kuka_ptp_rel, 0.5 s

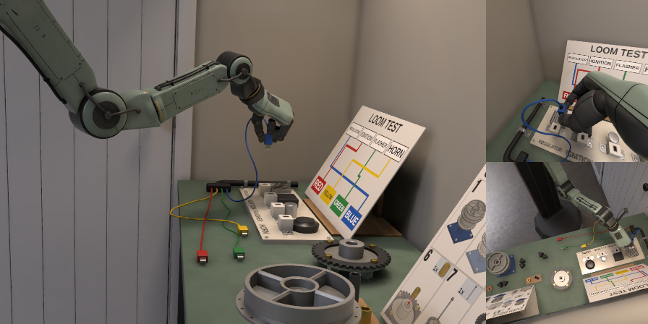R joints -2 30 83 8 -66 37, 814 100 182, 21 50 -84, 91 -41 -1, 5, tips 20 39 148, 22 73 150, 8 53 76, -14 51 67. Torso joints 707. Base. Camera -59 -1164 431, 52 83 -20, 85 -52 5

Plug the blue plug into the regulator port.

PTP_REL {A1 0.60, A2 -1.69, A3 -15.79, A4 13.77, A5 21.91, A6 -6.68}
GRIP(0.0)
